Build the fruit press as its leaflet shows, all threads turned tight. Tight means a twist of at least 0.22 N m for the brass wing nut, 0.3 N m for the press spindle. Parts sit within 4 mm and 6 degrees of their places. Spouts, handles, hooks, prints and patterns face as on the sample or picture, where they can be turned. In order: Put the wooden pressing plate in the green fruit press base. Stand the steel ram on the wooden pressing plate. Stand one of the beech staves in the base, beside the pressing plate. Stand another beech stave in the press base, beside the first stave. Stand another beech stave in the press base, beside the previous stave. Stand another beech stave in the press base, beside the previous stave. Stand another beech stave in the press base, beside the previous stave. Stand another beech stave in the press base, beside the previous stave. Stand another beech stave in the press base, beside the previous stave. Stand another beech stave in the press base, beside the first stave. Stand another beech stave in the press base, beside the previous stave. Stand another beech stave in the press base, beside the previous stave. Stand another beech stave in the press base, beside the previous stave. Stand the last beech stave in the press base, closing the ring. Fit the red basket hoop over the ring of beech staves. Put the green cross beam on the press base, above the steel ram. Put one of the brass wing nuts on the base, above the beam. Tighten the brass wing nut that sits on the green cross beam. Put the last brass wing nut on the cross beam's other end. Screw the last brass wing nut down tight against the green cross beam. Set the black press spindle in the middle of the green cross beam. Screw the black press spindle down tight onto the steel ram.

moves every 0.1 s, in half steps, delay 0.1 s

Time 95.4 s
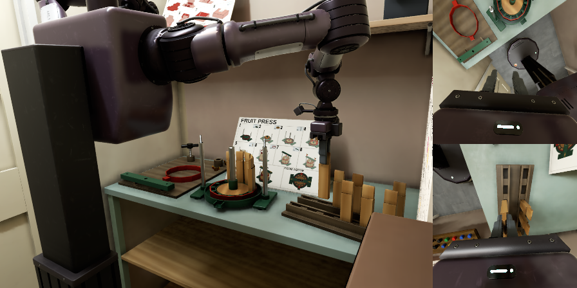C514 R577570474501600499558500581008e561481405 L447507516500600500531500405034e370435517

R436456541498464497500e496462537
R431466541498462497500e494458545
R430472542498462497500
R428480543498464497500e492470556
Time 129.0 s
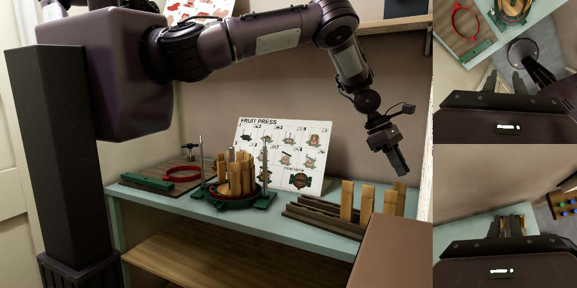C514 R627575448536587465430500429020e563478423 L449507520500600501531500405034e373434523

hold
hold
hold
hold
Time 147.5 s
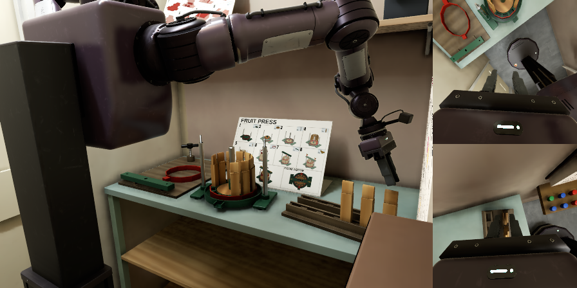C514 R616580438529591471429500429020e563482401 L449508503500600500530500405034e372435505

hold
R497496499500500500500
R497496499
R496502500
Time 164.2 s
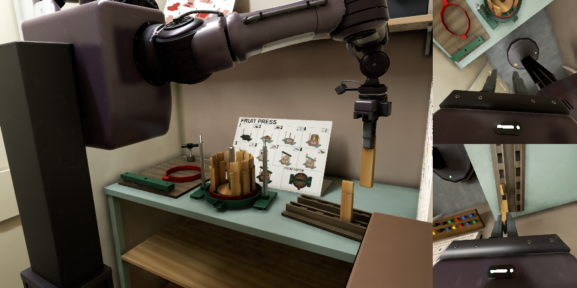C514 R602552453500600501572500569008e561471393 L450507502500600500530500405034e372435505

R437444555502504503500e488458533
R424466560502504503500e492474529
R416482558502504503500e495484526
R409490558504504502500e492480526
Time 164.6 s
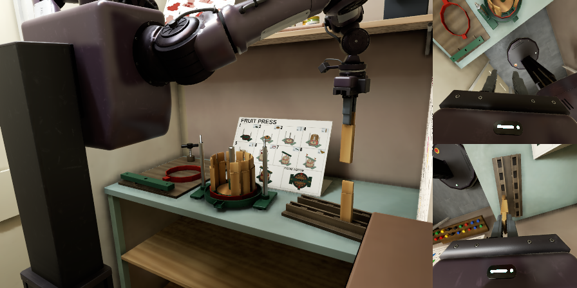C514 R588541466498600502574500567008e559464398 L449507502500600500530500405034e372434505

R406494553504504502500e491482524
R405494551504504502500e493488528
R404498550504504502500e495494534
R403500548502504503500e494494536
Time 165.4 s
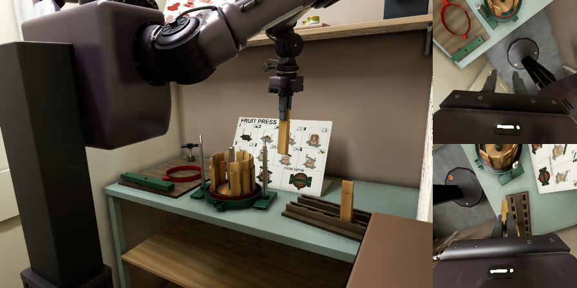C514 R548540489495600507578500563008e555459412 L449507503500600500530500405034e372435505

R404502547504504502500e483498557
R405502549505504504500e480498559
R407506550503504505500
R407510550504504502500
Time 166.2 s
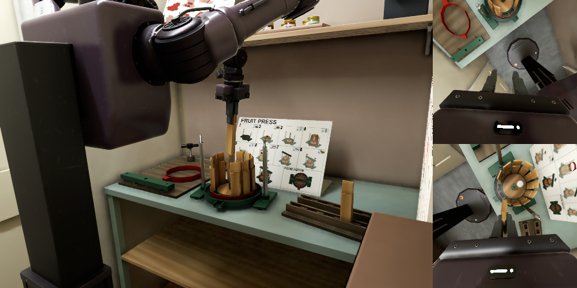C514 R508547511492599511581500558008e544462439 L449507503500600500530500405034e372435505

R457586526504502502500
R473596517504502502500
R485600509504504502500
R493596504504504502500
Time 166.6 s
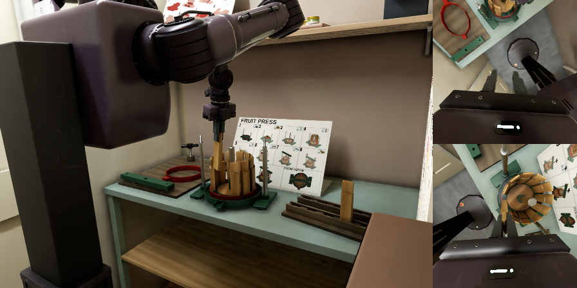C514 R499567517490599513583501556008e542475448 L449508503500600500530500405034e372434505

R497578499
R498554497
R500528496502500499500e494514509
Re498500501
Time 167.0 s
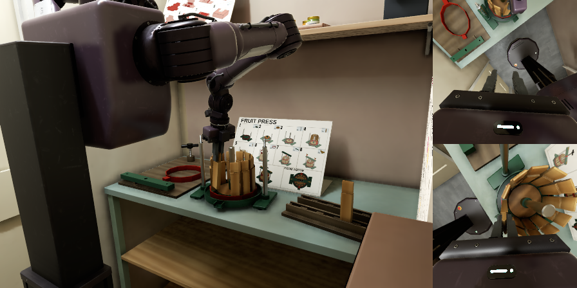C514 R498583518490598515584500555008e542483450 L449508503500600500530500405034e372434505

hold
hold
hold
hold
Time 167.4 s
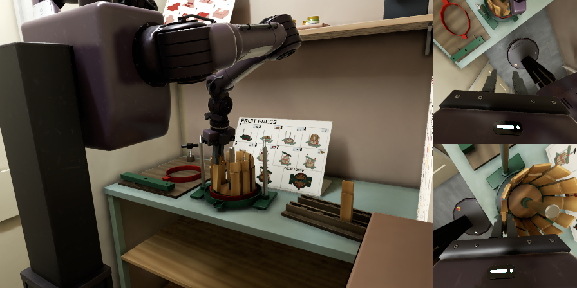C514 R498583518490598515584500555008e542482450 L449507503500600500530500405034e372435504

R503500498
hold
R502498496
hold
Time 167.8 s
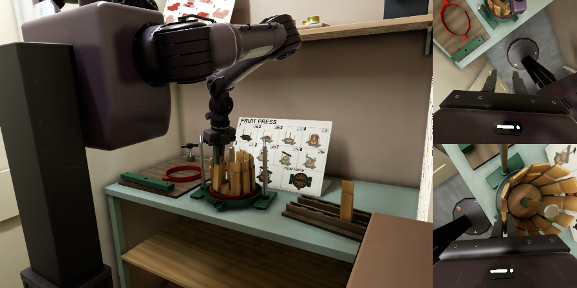C514 R499583518490598515584500555008e542482450 L449507503500600500530500405034e372435504

hold
hold
R497500499
R494502501
R496510500500502500500
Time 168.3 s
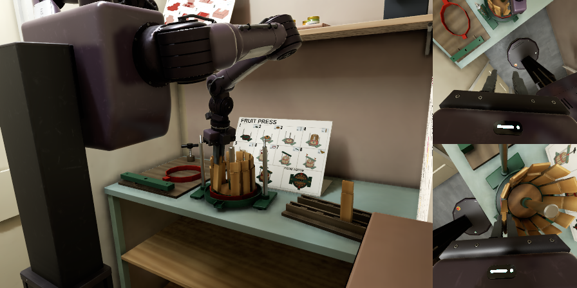C514 R498583518490598515584500555008e541483451 L449507503500600500530500405034e372435504

R499518498
R499514491500500500500
R499504487497500499500
R494502499489500493500
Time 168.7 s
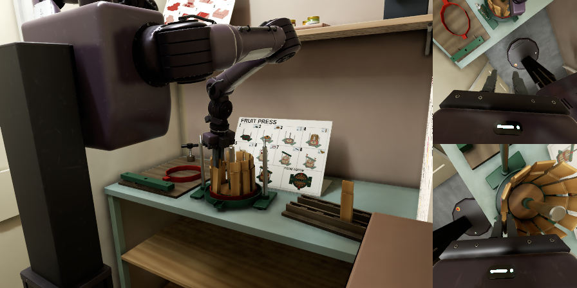C514 R498586517490598515584500554008e541484451 L449507503500600500530500405034e372435504

R487506513477500486500
R485512518477500486500
R487516517484500489500
R494518509
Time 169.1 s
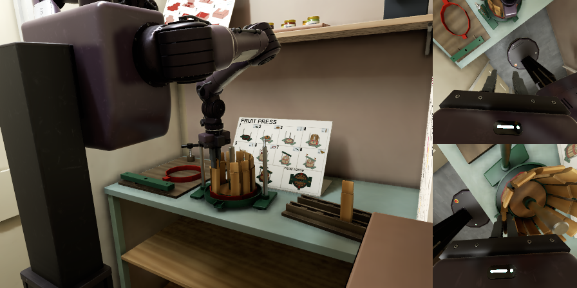C514 R495589521500600499584501554008e527486462 L449508503500600500530500405034e372435504

R499518503
R502512499
hold
hold
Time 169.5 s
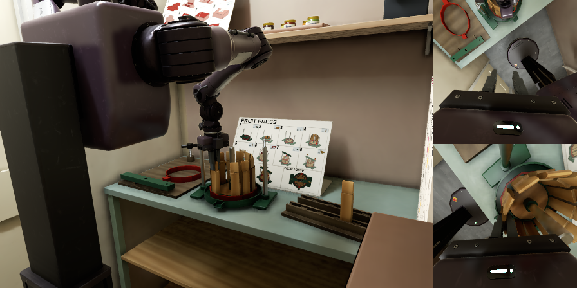C514 R495591521500600499584500554008e526487463 L449507502500600500530500405034e372435504

hold
R500506500503500501512
R501506497503500501500
hold
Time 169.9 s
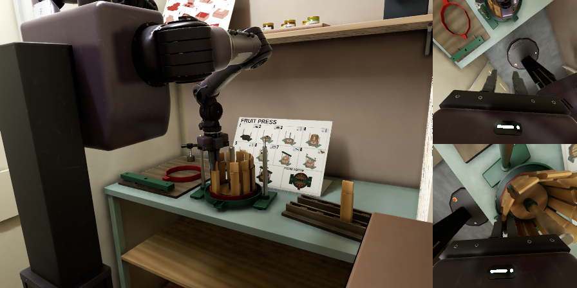C514 R495591521500600499584500554011e526487463 L449508503500600500530500405034e372435504

hold
hold
hold
hold
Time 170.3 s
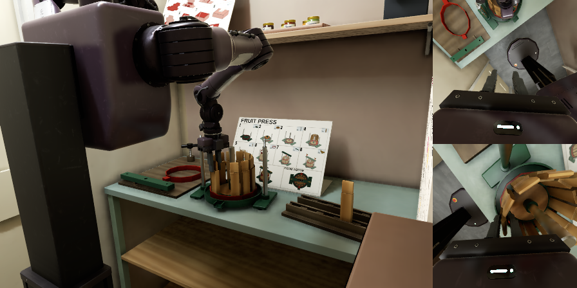C514 R495592522500600500584500554020e526488463 L449508503500600500530500405034e372435504

hold
hold
hold
R502466499e496476500
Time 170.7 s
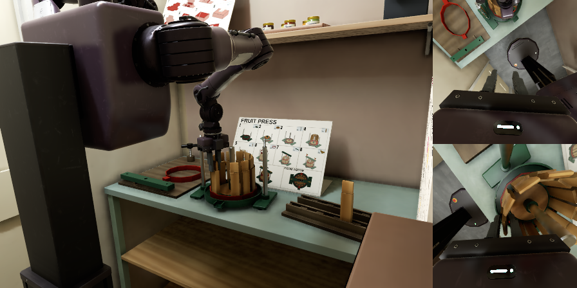C514 R495592521500600500584500554020e526488463 L449507503500600500530500405034e372435504

R502436496
R518430484
R539442471
R565460457
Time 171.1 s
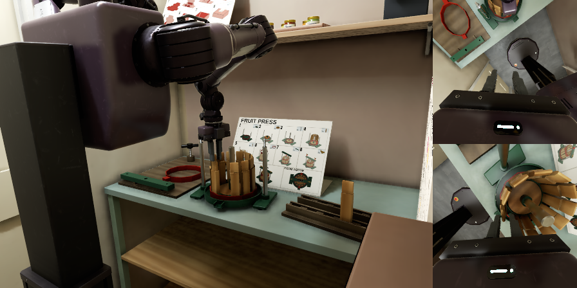C514 R499578519500600500584500554020e531478458 L448507503500600500530500405034e372435504

R584478446
R593488441e561482439
R593492441e554484439
R591492442e548488437
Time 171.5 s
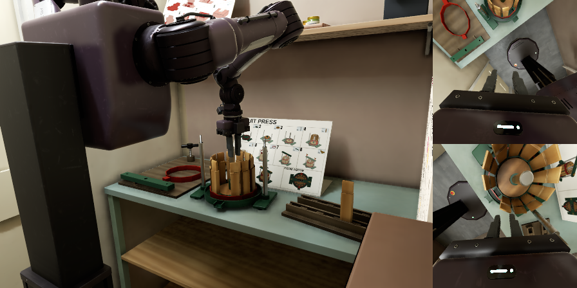C514 R519575507500600500584500554020e545474445 L449507503500600500530500405034e372435505

R588494441e545492435
R588494441e539494434
R591496442e535496434
R591498442e530498437
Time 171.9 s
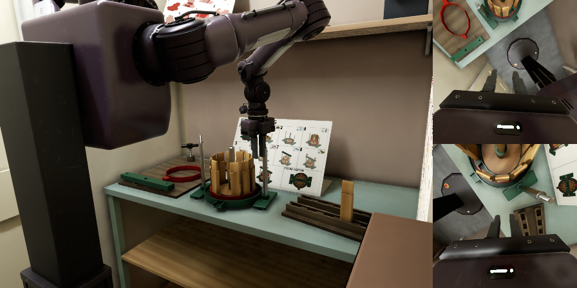C514 R538574495500600500584500554020e554472429 L449507503500600500530500405034e372435505

R591498442e524502440
R589498443500494500500e525518438
R589498443500488500500
R588500441499486498500
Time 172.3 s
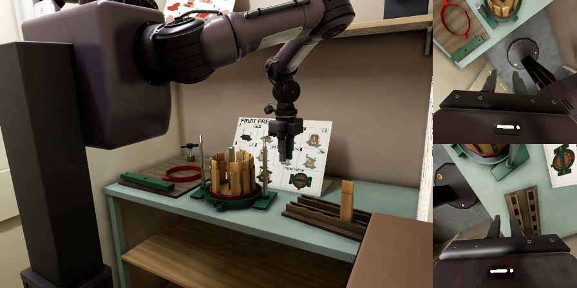C514 R559574483499600500581500558020e560474414 L449507502500600500530500405034e372435505

R588502441499484498500
R587506442500484500500e511522456
R587510442500484500500e508520463
R583518440499482498500e506522471
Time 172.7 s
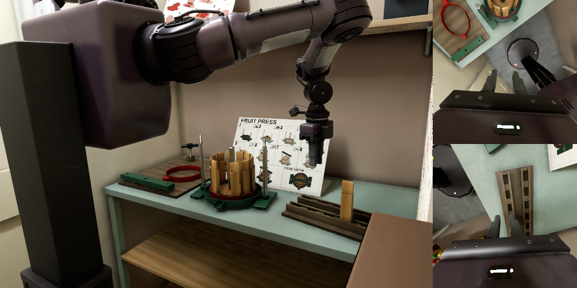C514 R579575470499600500574500567020e562478403 L449507502500600500530500405034e372435505

R578522443499482498500e505526474
R561524451500486500500
R543518467502492499500
R520508483501496497500
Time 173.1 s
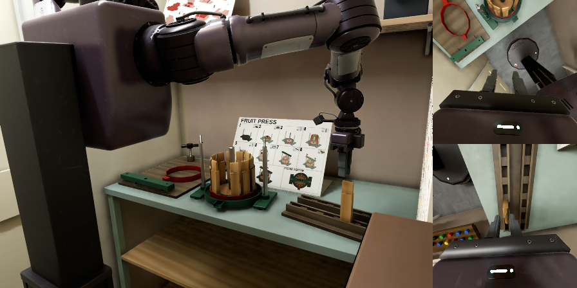C514 R593581459499600500567500575020e563482397 L450507502500600500530500405034e372435504

R504500495499498498500
hold
hold
hold
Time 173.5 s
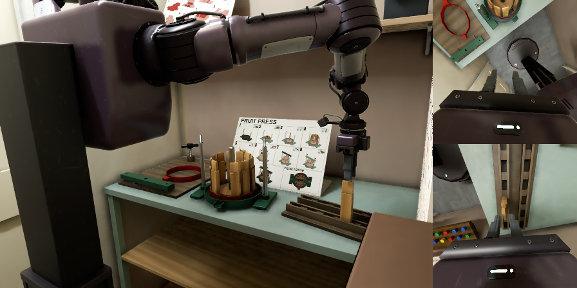C514 R594581459500600500566500575020e563482398 L449507503500600500530500405034e372435505

hold
R494498499
R493498500
R494496501
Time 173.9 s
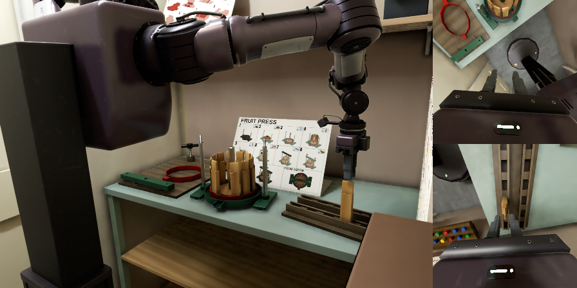C514 R594581459500600500566500575020e563482397 L449507502500600500530500405034e372435504

hold
hold
hold
R494524501
R493548504500498500500e503528517
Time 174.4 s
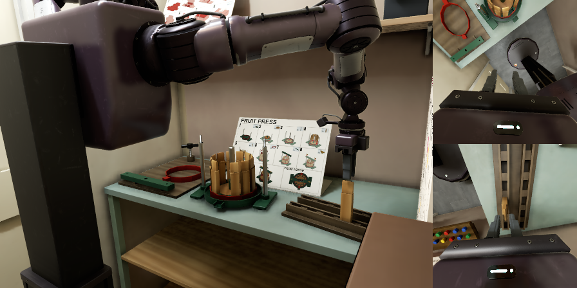C514 R594581459500600500566500575020e563483398 L449507502500600500530500405034e372435505

R495552503e503536517
R498544501
R497526499
hold
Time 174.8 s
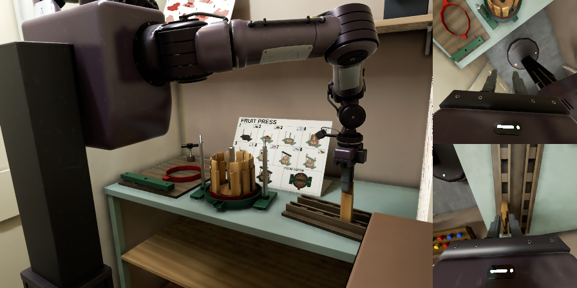C514 R593592460500600500565501576020e563489401 L449508502500600500530500405034e372435505

hold
R496496498502500499480
hold
hold
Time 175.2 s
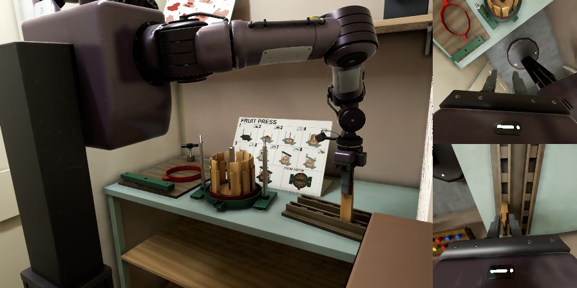C514 R593593460500600500565500576020e563489400 L449507502500600500530500405034e372435505

hold
hold
hold
hold
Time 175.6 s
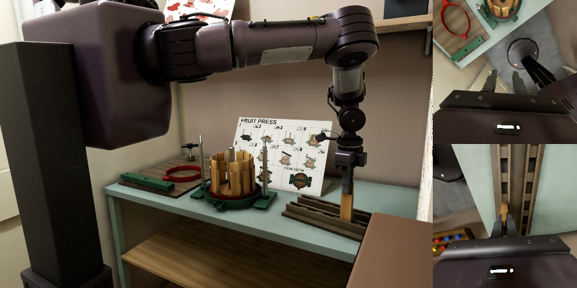C514 R593593460500600500565500576008e563489400 L449507502500600500530500405034e372435505

hold
R497466499
R496434500
R485420507
R470424512
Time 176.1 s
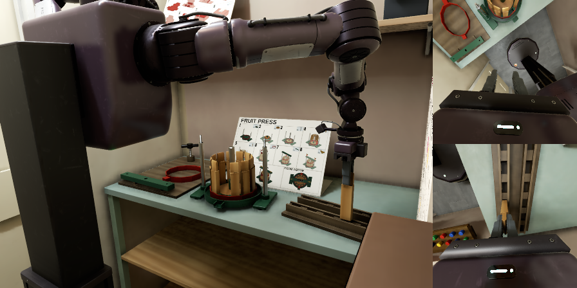C514 R592582460500600501565499576008e563485397 L449507502500600500530500405034e372435505

R445436525
R423452538
R411464545e498482527
R406472546e496474535
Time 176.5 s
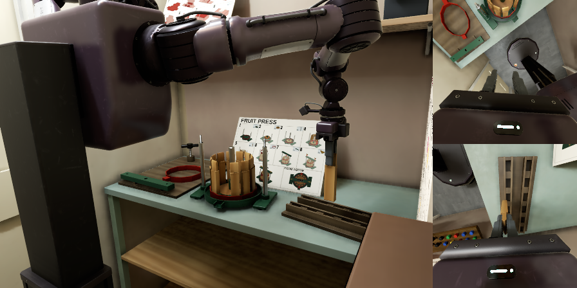C514 R577571468500600501565499576008e563481398 L449507502500600500530500405034e372435505

R403478545e493470546
R403480545e492476552
R403482545e490478556
R403484545e486474561
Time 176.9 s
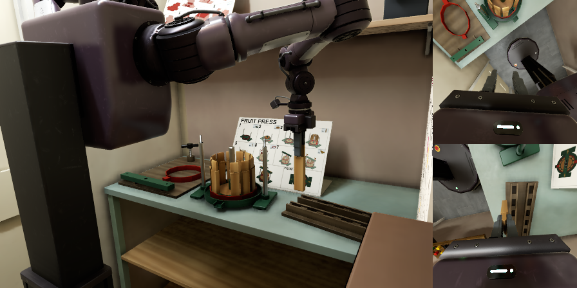C514 R557566478500600500565500576008e561475408 L449507502500600500530500405034e372435505

R405488544e483480564
R403490545e481490568
R403494545500496500500e477496570
R403496545500490500500e472496573
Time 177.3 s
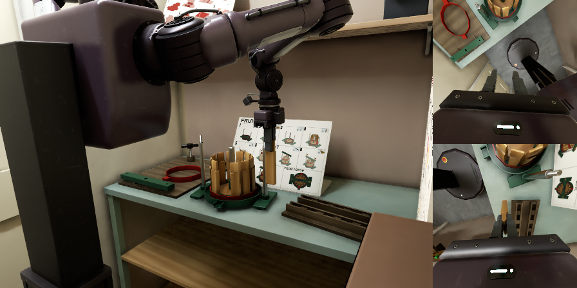C514 R536565489500600500564500577008e557472422 L449508502500600500530500405034e372435505

R405500544500482500500e467498576
R405504544501478502500e461502578
R408512545501476502500e457506576
R411522543501476502500e455512572
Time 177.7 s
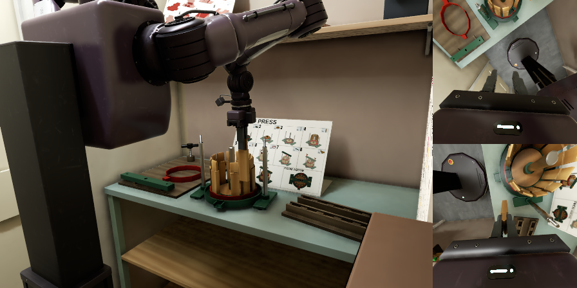C514 R515566499500600500552500586008e549472438 L449508503500600500530500405034e372434505

R429530537508482502500
R451538530517490501500
R476546522526498505500
R492548514532502506500
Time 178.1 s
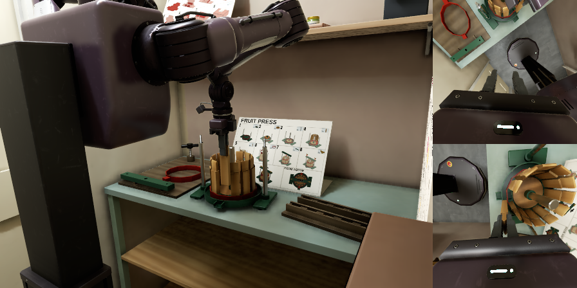C514 R503575507498599511544491589008e546477444 L449508503500600500530500405034e372435505

R501546506528502507500
R504540500518502503500
R503522498510502501500
R500506500
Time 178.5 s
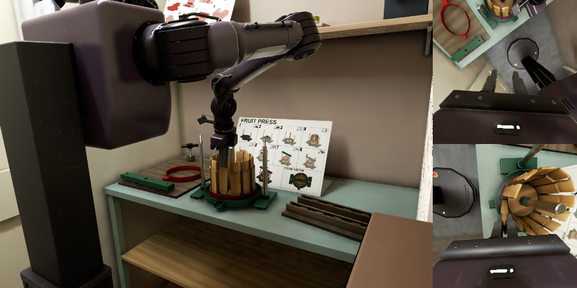C514 R504583508496597526546479586008e551484439 L449507502500600500530500405034e372435505

R499500498500500500500
hold
R501498497
hold
R503498498
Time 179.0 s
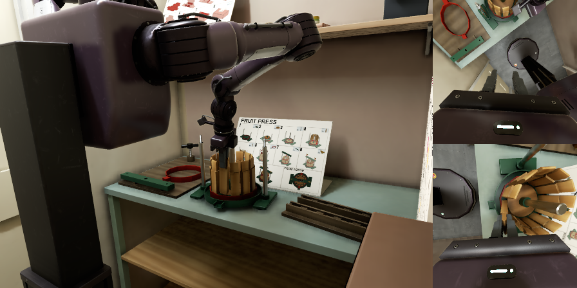C514 R504583508496597526546479586008e551484439 L449507503500600500530500405034e372435505

R503498498
hold
hold
R497498499
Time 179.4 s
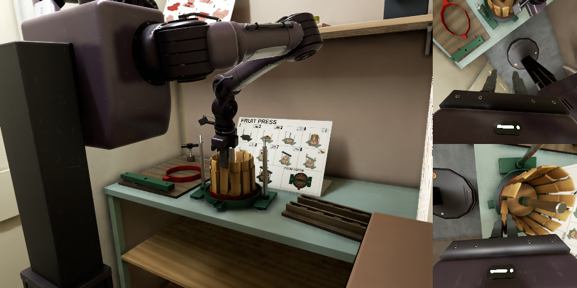C514 R504583508496597525546479586008e551484439 L449507503500600500530500405034e372435505

R496500500500498500500
R496508500
R498518497
R503512493498500501500
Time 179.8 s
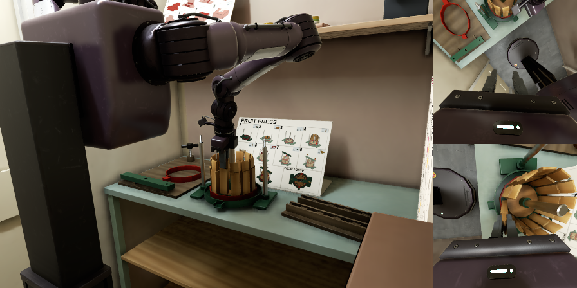C514 R504585508495597525545480587008e550485440 L449507503500600500530500405034e372434505

R506502491497500502500
R503500501490500499500
R500502512481500495500
R495504519474500492500
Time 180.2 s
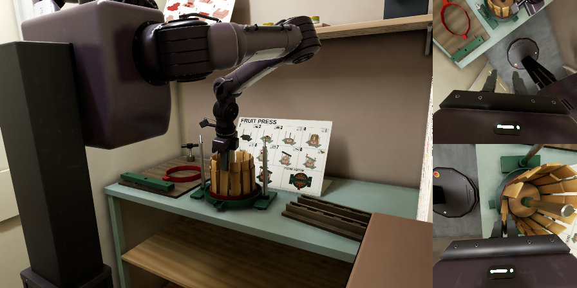C514 R504586509495598518545486588008e548485444 L449507502500600500530500405034e372434505

R494504520476500491500
R493508519480500494500
R493514516483500496500
R496518509
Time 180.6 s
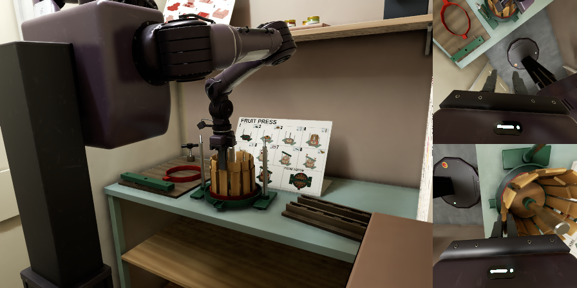C514 R503588514500600501545499589008e537486455 L449508503500600500530500405034e372434505

R498518504
R500510500
R499504498
hold
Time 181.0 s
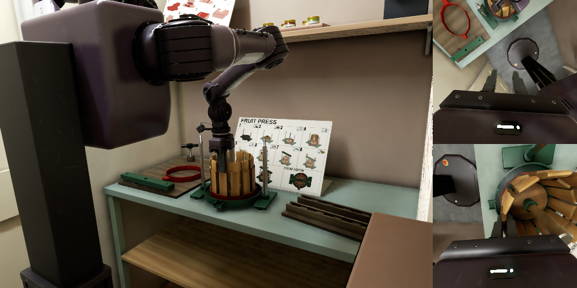C514 R503591514500600500545500589008e535488457 L449507502500600500530500405034e372434505

hold
R499504498501500502512
hold
hold
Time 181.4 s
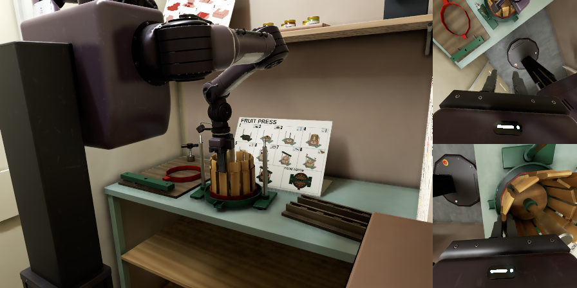C514 R503591515500600500545500589008e535488457 L449508503500600500530500405034e372434505

hold
hold
hold
hold
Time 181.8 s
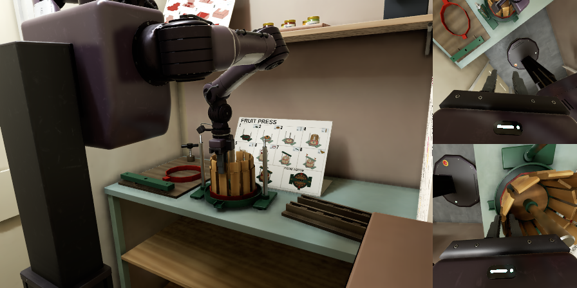C514 R503591515500600500545500589020e535488457 L449508503500600500530500405034e372435505

hold
hold
hold
L501498494
hold
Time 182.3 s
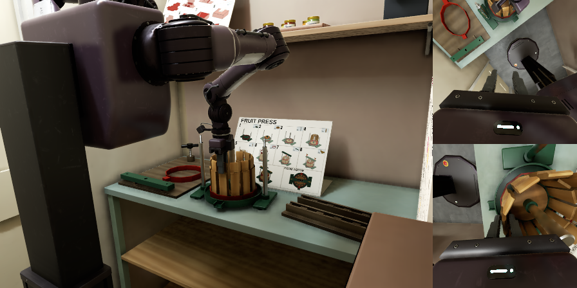C514 R503591515500600500545500589020e535488456 L449507503500600500530500405034e372434505

L501500494
hold
hold
R501468497
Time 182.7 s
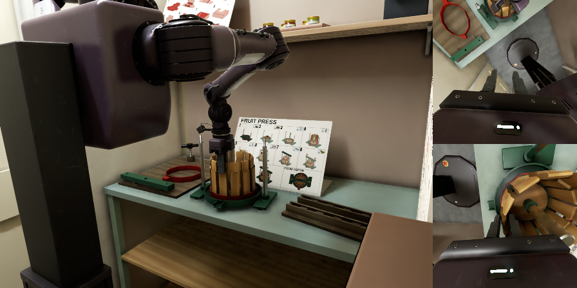C514 R503591515500600500545500589020e535488456 L449508502500600500530500405034e372434505

R501438497
R500422493
R499418484
R502412468e513442476
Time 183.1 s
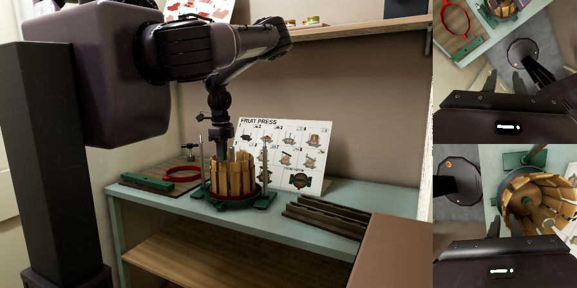C514 R503576513500600501545500589020e538480453 L449508502500600500530500405034e372434505

R504412453e513422464
R505414443e512416455
R505416439e514428449
R505416439e509430443
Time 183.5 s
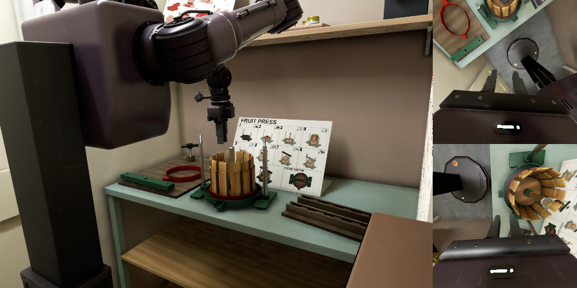C514 R504557502500600501545499589020e542463443 L449507502500600500530500405034e372434505

R506418438e507436439
R506416438e500434434
R505416439e498440431
R505416439e493442427
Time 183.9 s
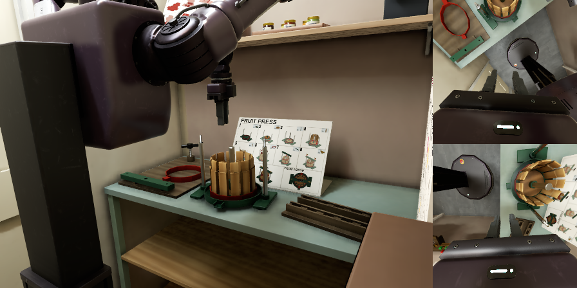C514 R505539489500600501545499589020e543448427 L449508502500600500530500405034e372435505

R505416439e492448425
R505418439e484450421
R505418439e484462421
R503418437e490476426
